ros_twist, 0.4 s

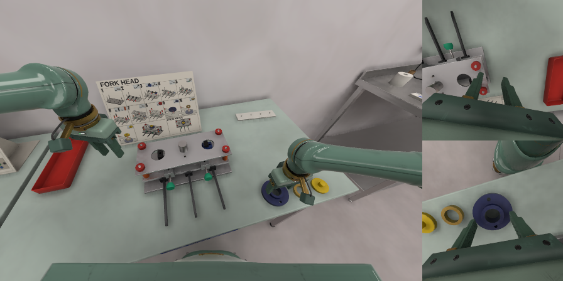R 343 -247 50, 0 0 -100, -22 98 0, 72. L 389 304 206, -1 1 -100, 15 99 1, 40. Base. Head 0 49. Camera 133 0 552, 66 0 -75, 0 -100 0

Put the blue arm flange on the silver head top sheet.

right_twist: {linear: {x: 0.000, y: 0.001, z: -0.056}, angular: {x: 0.00, y: 0.00, z: 0.00}}
right_gripper: {position: 0.072}
left_twist: {linear: {x: 0.000, y: 0.000, z: 0.000}, angular: {x: 0.00, y: 0.00, z: 0.00}}
left_gripper: {position: 0.040}
cmd_vel: {linear: {x: 0.000, y: 0.000}, angular: {z: 0.000}}
head: {pan: 0.00, tilt: 0.00}
